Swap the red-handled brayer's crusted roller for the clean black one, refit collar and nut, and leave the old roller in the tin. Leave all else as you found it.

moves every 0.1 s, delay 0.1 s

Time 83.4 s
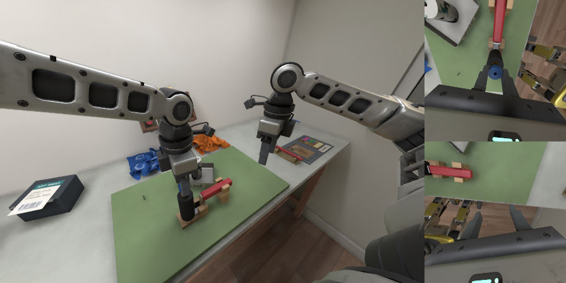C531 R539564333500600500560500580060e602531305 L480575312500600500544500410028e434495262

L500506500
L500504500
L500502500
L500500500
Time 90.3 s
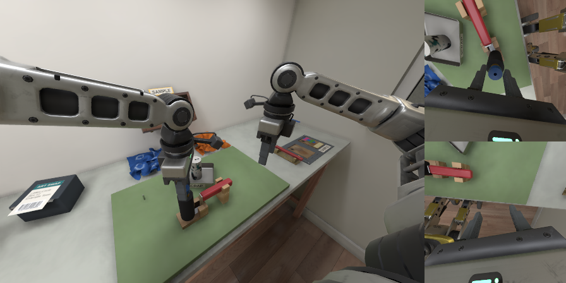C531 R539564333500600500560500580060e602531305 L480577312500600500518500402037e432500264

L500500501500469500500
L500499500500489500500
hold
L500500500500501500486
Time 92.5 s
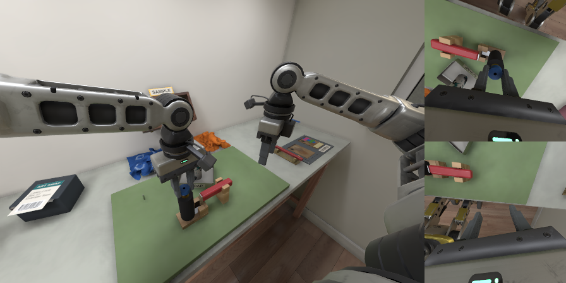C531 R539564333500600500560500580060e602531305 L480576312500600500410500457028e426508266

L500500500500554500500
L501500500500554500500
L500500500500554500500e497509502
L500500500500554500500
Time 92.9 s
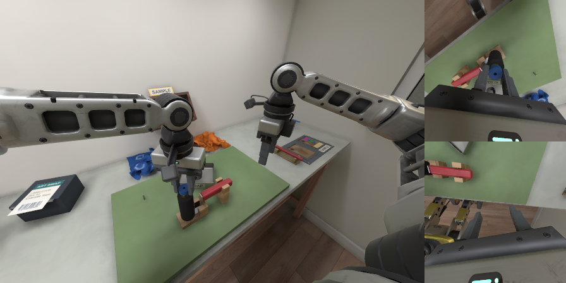C531 R539564333500600500560500580060e602531305 L480576312500600500407500537028e425512267

L501500500500555500500e498508502
L500500500500555500500
L500500500500554500500
L500500500500554500500e499507502
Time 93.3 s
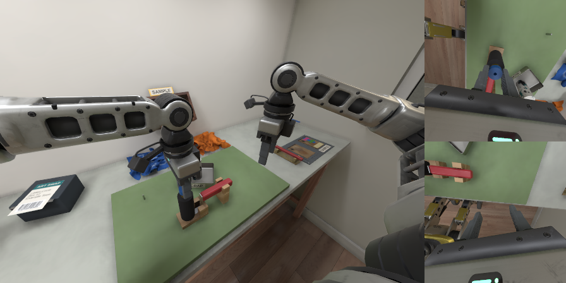C531 R539564333500600500560500580060e602531305 L480577312500600500464500593028e423517268

L500500500500554500500
L501500500500554500500
L500500500500554500500e500505501
L500500500500555500500
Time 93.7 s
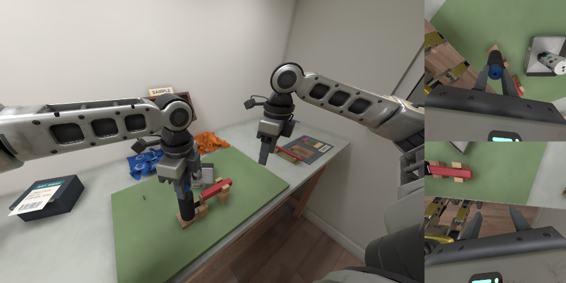C531 R539564333500600500560500580060e602531305 L480577312500600500544500590028e423519269

L500500500500555500500
L500500500500554500500e499505501
L500500500500554500500
L501500500500555500500
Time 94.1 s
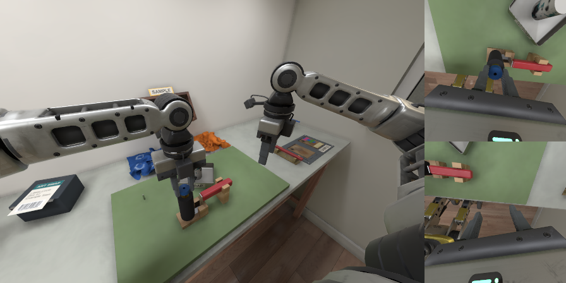C531 R539564333500600500560500580060e602531305 L480577312500600500596500528028e423522269

L500500500500555500500e499504500
L500500500500554500500
L500500500500550500510
L500500500500532500509
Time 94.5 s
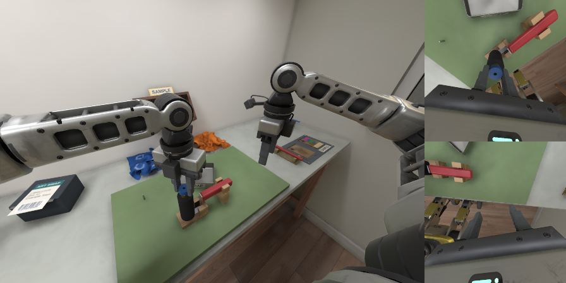C531 R539564333500600500560500580060e602531305 L480577312500600500587500450038e422524270

hold
hold
L500501500500496500500e501496500
L500501500500477500500e501496500
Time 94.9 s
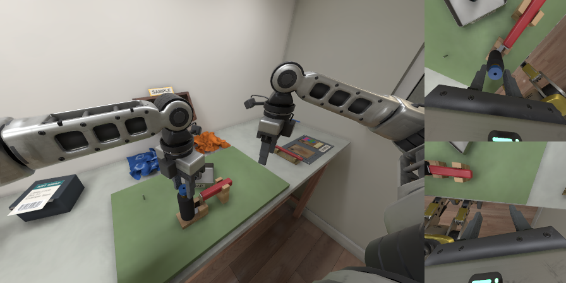C531 R539564333500600500560500580060e602531305 L480577312500600500582500443037e422524270

L500499500500456500500
L500499500500447500500e500495499
L500500500500446500500
L500501500500446500500e501493499
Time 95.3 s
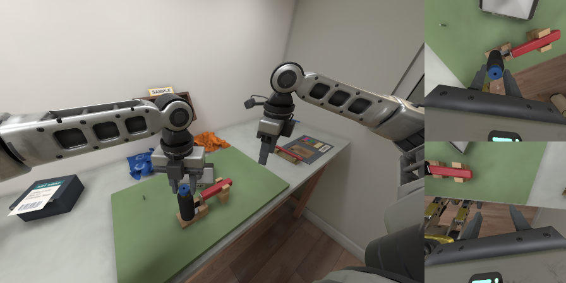C531 R539564333500600500560500580060e602531305 L480577312500600500599500513037e423523270

L500500500500446500500
L500499500500446500500
L500500500500445500500e501494499
L500500500500445500500
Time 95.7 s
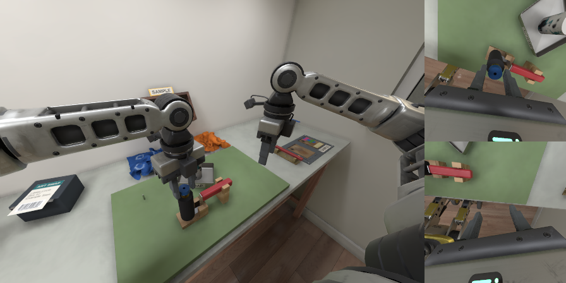C531 R539564333500600500560500580060e602531305 L480577312500600500557500582037e423520269

L500500500500446500500
L500500500500446500500e502492499
L500500500500446500500
L500500500500446500500
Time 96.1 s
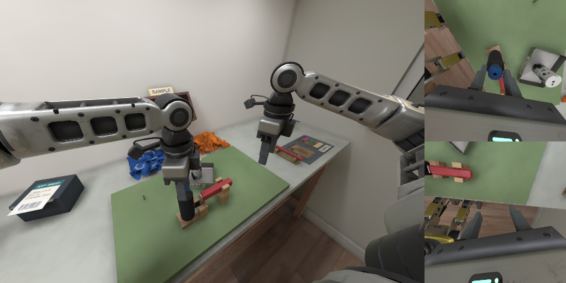C531 R539564333500600500560500580060e602531305 L480577313500600500479500598037e423517268

L500500500500446500500e502491498
L501500500500446500500
L500500500500445500500
L500500500500445500500e503490498
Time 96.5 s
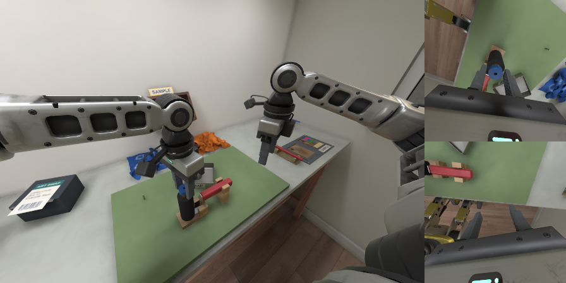C531 R539564333500600500560500580060e602531305 L481577313500600500414500550037e424514268

L499500500500446500500
L501500500500446499500e504489497
L500500500500446500500
L500499500500446500500
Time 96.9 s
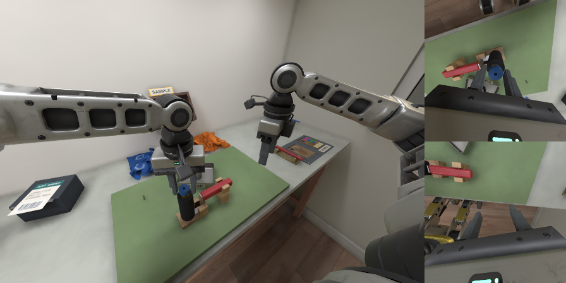C531 R539564333500600500560500580060e602531305 L480577313500600500404500470037e426508267

L500499500500446500500e505489497
L500500500500446500500
L500500500500445500500e507488497
L500500500500445500500
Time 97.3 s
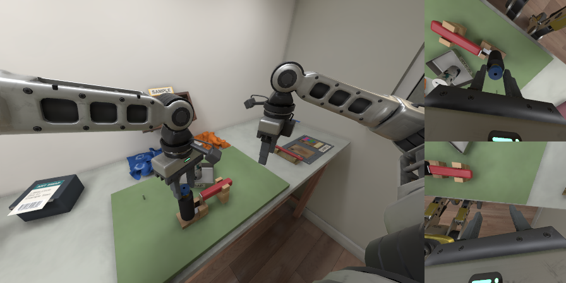C531 R539564333500600500560500580060e602531305 L480577312500600500457500410037e429504265

L500500500500446500500e508487496
L500500500500446500500
L500500500500450500500
L500500500500469500500
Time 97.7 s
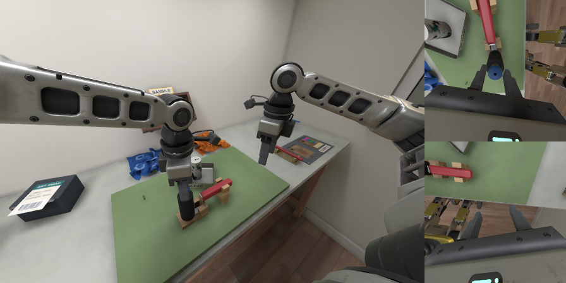C531 R539564333500600500560500580060e602531305 L480577313500600500536500407037e432499264

L500500500500489500500
hold
L500500500500500500486
hold
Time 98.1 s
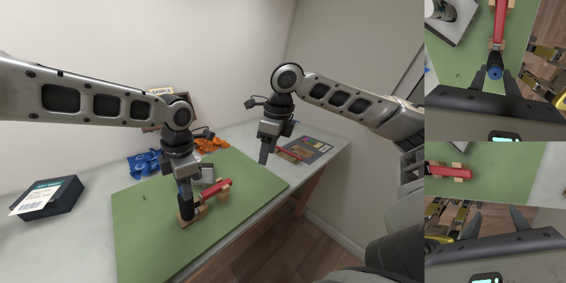C531 R539564333500600500560500580060e602531305 L480577312500600500545500411031e433499264

hold
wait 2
L500500500500501500493
L500500500500501500504
hold
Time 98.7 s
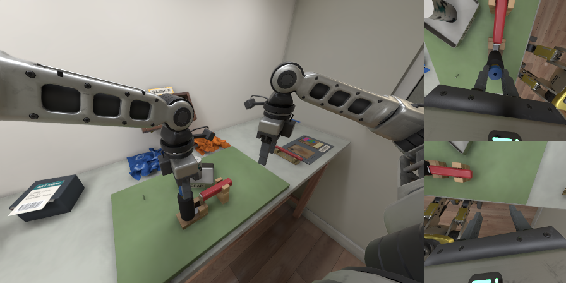C531 R539564333500600500560500580060e602531305 L480577312500600500544500410028e433499264

hold
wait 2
L500500500500523500500e497502500
L500500500500546500500
L500500500500553500500
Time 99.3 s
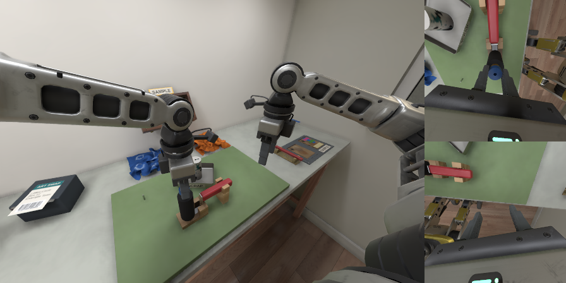C531 R539564333500600500560500580060e602531305 L480577312500600500511500401028e431501264

L500500500500554500500e491512503
L500500500500554500500
L500500500500554500500e493511503
L500500501500554499500
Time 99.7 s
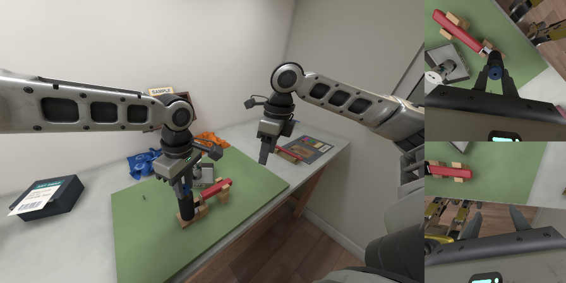C531 R539564333500600500560500580060e602531305 L480577312500600500435500424028e428506266

L500500501500555499500e494510502
L500500500500555500500
L501500500501554500500
L501500500500554500500e496509502
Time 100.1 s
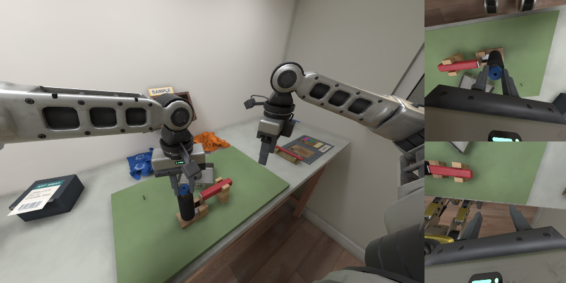C531 R539564333500600500560500580060e602531305 L480577312500600500400500497028e425511267

L501500500500554500500
L501500500500554499500
L501500500500555499500e496509501
L501500501500555500500
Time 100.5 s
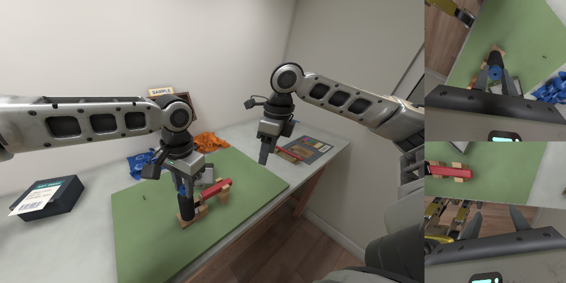C531 R539564333500600500560500580060e602531305 L480577312500600500430500571028e424515268

L501500500500554500500e499508502
L501500500500554500500
L501501500500554500500e499506501
L501501500500554500500
